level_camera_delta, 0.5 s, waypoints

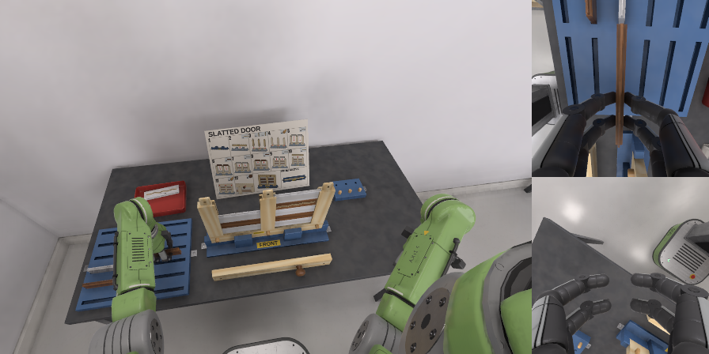R 417 720 258, 11 99 -4, -72 6 -69, 25, tips 18 -20 131, 18 20 131, -18 20 130, -18 -20 131. L -342 815 324, 0 100 1, -15 -1 99, 4, tips 18 9 147, 18 -11 147, -18 -11 146, -18 9 146. Base. Head -9 52. Camera 1639, 0 78 62, 100 0 0

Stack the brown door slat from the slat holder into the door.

R500500500500500500501t500500499i500500500m500499500r500500500 L529317542499501500496t500482491i500525486m500523488r500478489 B500500500
